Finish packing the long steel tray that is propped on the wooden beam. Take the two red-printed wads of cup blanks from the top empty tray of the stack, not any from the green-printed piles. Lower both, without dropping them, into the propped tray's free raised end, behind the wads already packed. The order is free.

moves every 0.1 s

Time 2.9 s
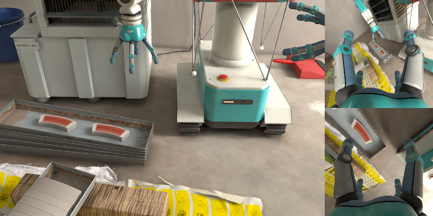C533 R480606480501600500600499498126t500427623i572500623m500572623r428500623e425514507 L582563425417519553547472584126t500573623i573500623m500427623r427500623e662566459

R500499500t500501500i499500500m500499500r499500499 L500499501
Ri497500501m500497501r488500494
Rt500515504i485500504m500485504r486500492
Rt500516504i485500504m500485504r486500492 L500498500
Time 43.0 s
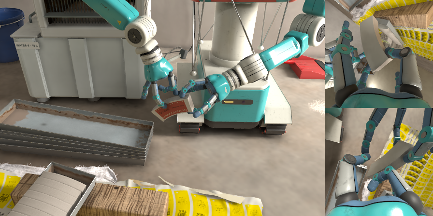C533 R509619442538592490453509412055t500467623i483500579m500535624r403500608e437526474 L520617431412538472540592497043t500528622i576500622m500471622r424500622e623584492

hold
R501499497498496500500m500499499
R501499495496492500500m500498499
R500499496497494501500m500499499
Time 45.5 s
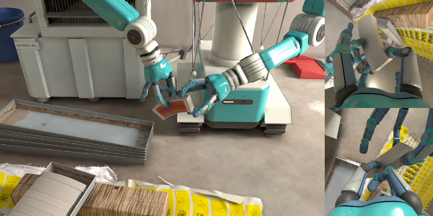C533 R509619440538592489460506409018t500494624i483500579m500525624r403500608e438526473 L520617431412537472540592497048t500530623i575500622m500469623r424500622e623584492

Lt500504500m500497500
Lt500512500i510500495m500490500r490500495
Lt500513500i512500494r487500493
Lt500508500i515500492m500492500r484500490
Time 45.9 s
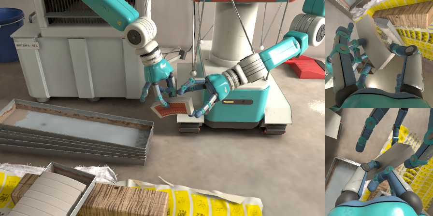C533 R509619440538592489460506409018t500494624i483500579m500525625r403500608e438526473 L520617431412537472539592497067t500542623i584500618m500461623r415500617e623584492

Li512500492r488500491
Li508500494r491500493
hold
Li503500497
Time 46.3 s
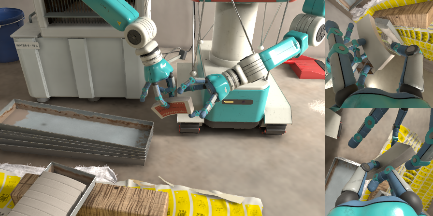C533 R509619440538592489460506409018t500494624i483500579m500525625r403500608e438526473 L520617431412537472539592497071t500543623i594500611m500458623r405500609e623584492

R497498500 L502497501i503500497r499500499
R492498499 L506495503
R485499497 L511492504
R478499495 L514489505r499500499
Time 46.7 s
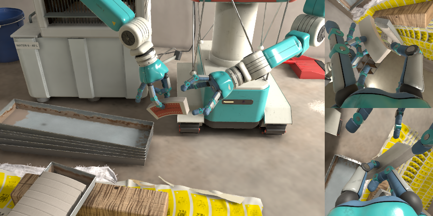C533 R505620439538592490460506409018t500494624i483500579m500525625r403500608e437525474 L523615432412537472540592497071t500543623i593500611m500458623r405500610e625585494

R470500493499500501500 L518488507r498500498
R463502491499499504500 L519487508e517506512
R457504490500499509500 L517488506e516504509
R454505488500499514500 L513489505e511503508
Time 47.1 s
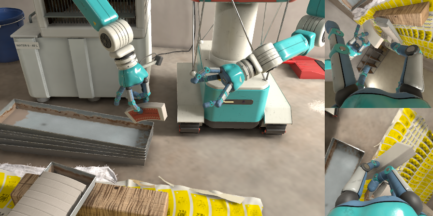C533 R487622435529595489460502408018t500494624i483500579m500525625r403500608e435520477 L531610435412537471540592497071t500543623i593500611m500458623r405500610e631587499

R453508487499498517500 L509492504e507502506
R454510486499498519500 L505495502e505501503
R455512485499498519500 L503497501
R456514484499498519500
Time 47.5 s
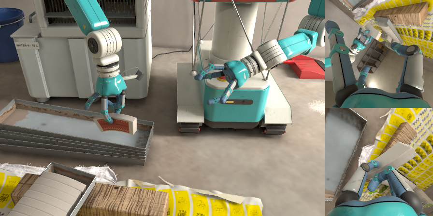C533 R467628428503599489465490407018t500494624i483500579m500525625r403500608e436520475 L533609436412537472540592497071t500543623i593500611m500458623r406500610e633588501

R457518484499499520500
R459520483499499519500e513517485
R463522483499498516500
R467523483499498514500
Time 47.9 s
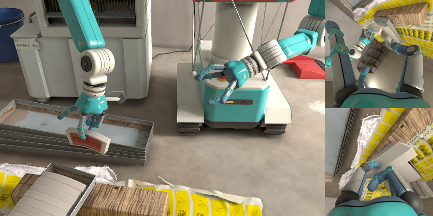C533 R449638421477596487471481406018t500494624i483500579m500525625r403500608e441528469 L533609436412537472540592497071t500543623i593500611m500458623r406500610e633588501

R473522486499499510500
R480518489499500505500
R487511492
R493506495500500501500
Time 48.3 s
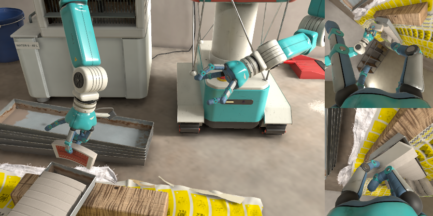C533 R440645416470595487473478406018t500494624i483500579m500525625r403500608e446536466 L533609436412537472540592497071t500543623i593500611m500458623r406500610e633588501

R497501498
hold
hold
R500498500
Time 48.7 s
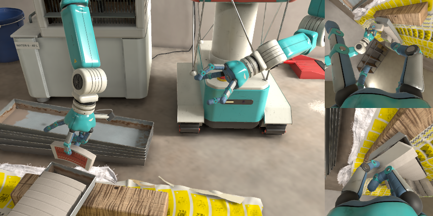C533 R440646416470594487473478406018t500494624i483500579m500525625r403500608e447537466 L533609436412537472540592497071t500543623i593500611m500458623r406500610e633588501

hold
hold
L500499501
hold
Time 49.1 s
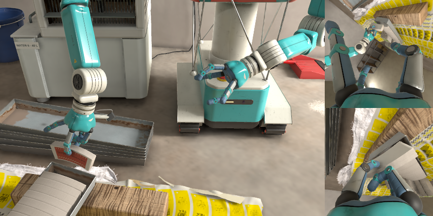C533 R440646416470594487473478406018t500494624i483500579m500525625r403500608e447537466 L533609436412537472540592497071t500543623i593500611m500458623r406500610e633588501

hold
L500499500
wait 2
R498498497
R496499494500499500500
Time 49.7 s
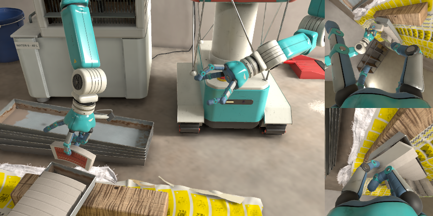C533 R440646415470594487473478406018t500494624i483500579m500525625r403500608e447537466 L533609436412537472540592497071t500543623i593500611m500458623r406500610e633588501

R494503490500498500500
R493509488500497500500
R495516492
R498521497
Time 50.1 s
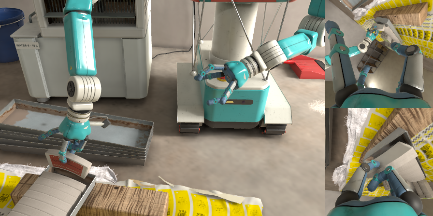C533 R437650411470595486476479405018t500494624i483500579m500525625r403500608e452543464 L533609436412537472540592497071t500543623i593500611m500458623r406500610e633588501

R499520500
R500516501
R499512501
R500509500500499500500
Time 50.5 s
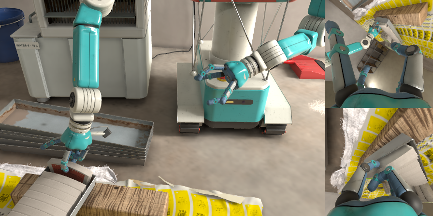C533 R437659411470595487476479405018t500494624i483500579m500525625r403500608e459552464 L533609436412537472540592497071t500543623i593500611m500458623r406500610e633588501

R500504500
R500501501
hold
R500500501t500501498m500495498
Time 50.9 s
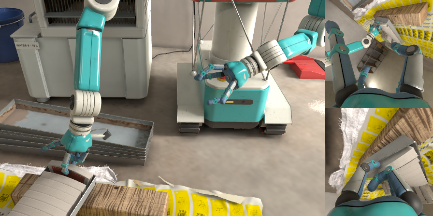C533 R437660411470595486477479405017t500494623i483500579m500525625r403500608e461554464 L533609436412537472540592497071t500543623i593500611m500458623r406500610e633588501

Rt500498500m500492497
Rt500496500m500490496
Rt500489503m500499498
Rt500489502m500504498
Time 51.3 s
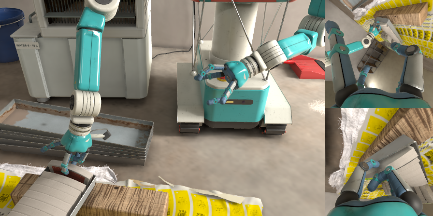C533 R437660411470595486477479405019t500492622i483500579m500525624r403500608e461554464 L533609436412537472540592497071t500543623i593500611m500458623r406500610e633588501

Rt500489502m500506499
Rt500491501m500507499
Rt500500499m500502500
Rt500504499m500499500
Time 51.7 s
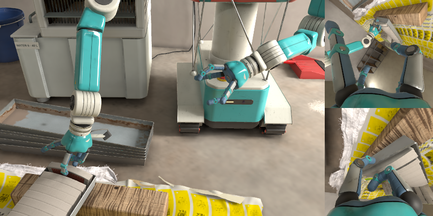C533 R437661411470595486477479405037t500480625i483500579m500531623r403500608e461554464 L533609436412537472540592497071t500543623i593500611m500458623r406500610e633588501

hold
Rt500501501
Rm500498500
Rt500499501
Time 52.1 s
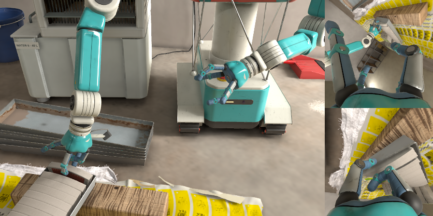C533 R437661411470595486477479405032t500484625i483500579m500530623r403500608e461554464 L533609436412537472540592497071t500543623i593500611m500458623r406500610e633588501

hold
hold
R500495500m500498501
R501491500
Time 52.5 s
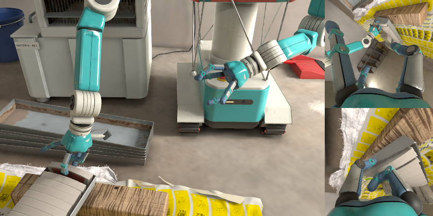C533 R437660411470595486477479405031t500484625i483500579m500529623r403500608e460554464 L533609436412537472540592497071t500543623i593500611m500458623r406500610e633588501

R502484500e486481497
R503477502m500500499e481473497
R506469507t500501500
R510464512t500502499
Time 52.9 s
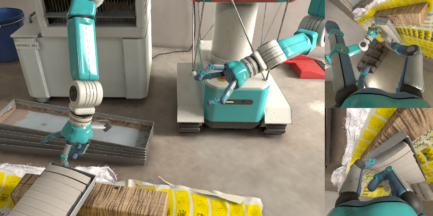C533 R438651412470594486477479405030t500484625i483500579m500528623r403500608e452543464 L533609436412537472540592497071t500543623i593500611m500458623r406500610e633588501

R515462519m500501500
R519462524t500502499
R519467525t500501499
R518475522t500501499
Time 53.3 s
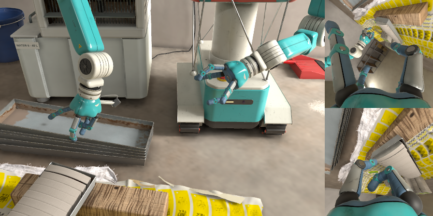C533 R445635422470594486477479405028t500486624i483500579m500528623r403500608e441528469 L533609436412537472540592497071t500543623i593500611m500458623r406500610e633588501

R513483516
R508489510500500500500
R504494504
Rt500502499
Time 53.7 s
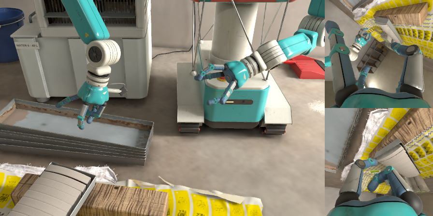C533 R449631426470594486477479405028t500486623i483500579m500528623r403500608e438524472 L533609436412537472540592497071t500543623i593500611m500458623r406500610e633588501

Rt500503498
R500499501
Rt500498499m500510500
Rt500489501m500512501
Rt500489501m500512501
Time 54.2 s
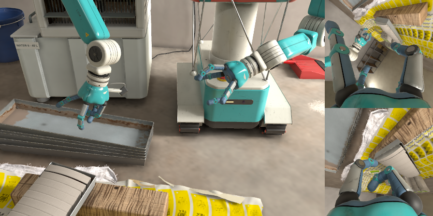C533 R449631427470594486477479405035t500486622i483500579m500534623r403500608e438524472 L533609436412537472540592497071t500543623i593500611m500458623r406500610e633588501

Rt500489500m500512500
Rt500490499m500510499
Rt500487500
Rt500481502
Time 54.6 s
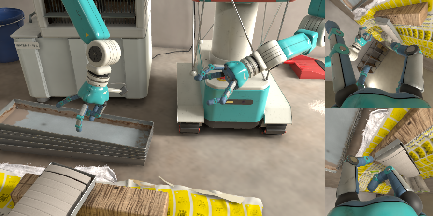C533 R449631427470594486477479405060t500472622i483500579m500546623r403500608e438524472 L533609436412537472540592497071t500543623i593500611m500458623r406500610e633588501

Rt500480501m500502500
hold
hold
hold
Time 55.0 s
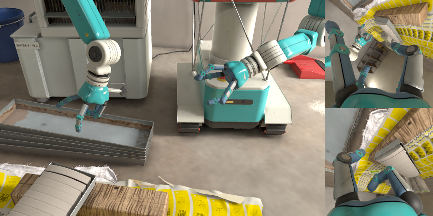C533 R449631427470594486477479405081t500453623i483500579m500548623r403500608e438524472 L533609436412537472540592497071t500543623i593500611m500458623r406500610e633588501

Rt500499500
hold
hold
hold
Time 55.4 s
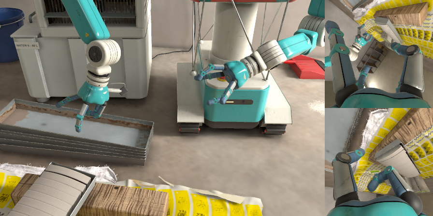C533 R449631427470594486477479405082t500452623i483500579m500548623r403500608e438524472 L533609436412537472540592497071t500543623i593500611m500458623r406500610e633588501

hold
hold
hold
hold
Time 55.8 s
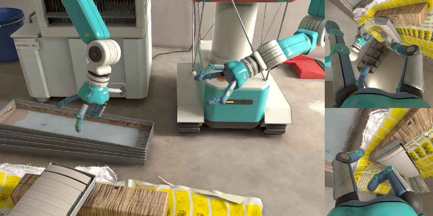C533 R449631427470594486477479405082t500452623i483500579m500548623r403500608e438524472 L533609436412537472540592497071t500543623i593500611m500458623r406500610e633588501

done
